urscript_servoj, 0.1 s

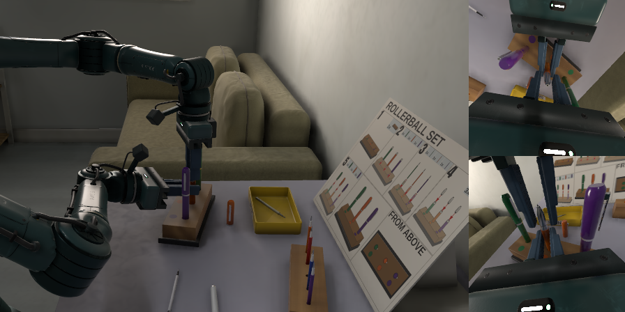R joints 54 5 -94 90 -27 -76 -87, 526 98 81, 96 18 -19, 19 -98 2, 13. L joints 84 23 -85 79 -96 92 60, 528 98 120, 0 0 -100, -7 100 0, 23. Torso joints 325. Base. Camera 353 -808 548, 26 88 -39, 96 -26 5
servoj([0.9345, 0.0885, -1.6349, 1.5680, -0.4626, -1.3336, -1.5257]) # right
rq_move(225) # right
servoj([1.4667, 0.4039, -1.4805, 1.3763, -1.6745, 1.6038, 1.0395]) # left
rq_move(202) # left
set_torso([0.325])
set_base([0.000, 0.000, 0.0000])

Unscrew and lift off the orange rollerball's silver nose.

servoj([0.9347, 0.0888, -1.6351, 1.5685, -0.4619, -1.3351, -1.5275]) # right
rq_move(255) # right
servoj([1.4749, 0.4024, -1.4934, 1.3767, -1.6668, 1.5955, 0.5368]) # left
set_base([0.000, 0.000, -0.0004])
